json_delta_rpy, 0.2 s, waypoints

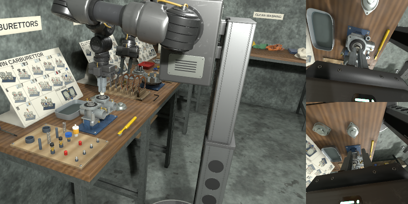R 380 -204 1049, 0 34 -94, -100 0 0, 28. L 431 -29 1003, 0 0 -100, -99 14 0, 7. Base. Camera -20 986 1428, 18 -90 -40, -97 -23 6

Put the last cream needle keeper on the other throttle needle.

{"right": {"position": {"x": -0.1, "y": -0.1, "z": -0.1}}, "left": {"position": {"x": 0.2, "y": -0.1, "z": -12.2}, "rotation": {"roll": -0.2, "pitch": -0.1, "yaw": 0.1}, "grip": 0.00}}
